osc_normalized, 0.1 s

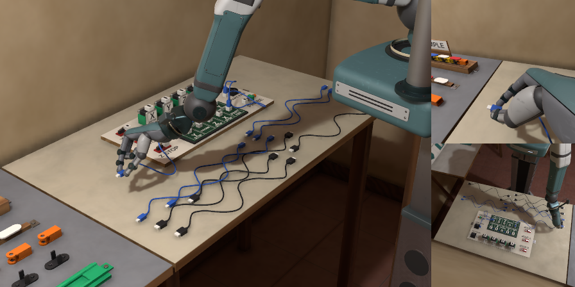R 466 519 85, -9 64 -77, 99 15 1, 2, tips 16 34 124, 16 57 126, 6 44 66. Base. Camera -654 1175 867, 67 -56 -49, -64 -76 -1

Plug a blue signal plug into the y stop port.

[0.095, -0.088, 0.040, 0.015, 0.004, -0.061, 1.00, 0.000, 0.000, 0.000, 0.000, 0.000, 0.000, 0.000, 0.000, 0.000, 0.000, 0.000, 0.000]
